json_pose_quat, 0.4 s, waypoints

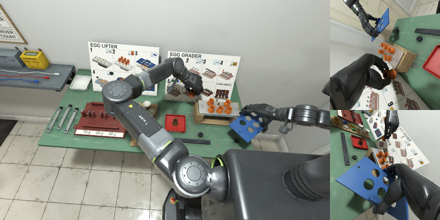R 358 -132 160, 9 8 -99, 70 71 12, 96, tips 15 -21 118, 21 109 122, 4 106 126, -12 106 122, -28 102 103. L 507 161 184, 38 -12 -92, 30 95 0, 21, tips 15 -29 124, 24 -66 125, 6 -64 125, -10 -41 57, -21 -41 52. Base. Camera -103 303 842, 58 0 -81, 6 -100 4
{"right": {"position": [0.358, -0.132, 0.160], "rotation": [0.025, 0.378, 0.924, 0.054], "gripper": 0.096, "thumb": [0.015, -0.021, 0.118], "index": [0.021, 0.109, 0.122], "middle": [0.004, 0.106, 0.126], "ring": [-0.012, 0.106, 0.122], "little": [-0.028, 0.102, 0.103]}, "left": {"position": [0.507, 0.161, 0.184], "rotation": [0.202, 0.150, 0.967, -0.030], "gripper": 0.021, "thumb": [0.015, -0.029, 0.124], "index": [0.024, -0.066, 0.125], "middle": [0.006, -0.064, 0.125], "ring": [-0.010, -0.041, 0.057], "little": [-0.021, -0.041, 0.052]}, "base": [0.000, 0.000, 0.000]}

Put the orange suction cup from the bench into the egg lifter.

{"right": {"position": [0.358, -0.133, 0.160], "thumb": [0.014, -0.018, 0.119], "index": [0.020, 0.103, 0.124], "middle": [0.004, 0.103, 0.126], "ring": [-0.011, 0.103, 0.123]}, "left": {"position": [0.499, 0.040, 0.178], "rotation": [0.198, 0.242, 0.949, -0.052], "gripper": 0.006, "thumb": [0.017, -0.045, 0.120], "index": [0.023, -0.056, 0.123], "middle": [0.006, -0.056, 0.122], "ring": [-0.010, -0.042, 0.057], "little": [-0.021, -0.041, 0.051]}}
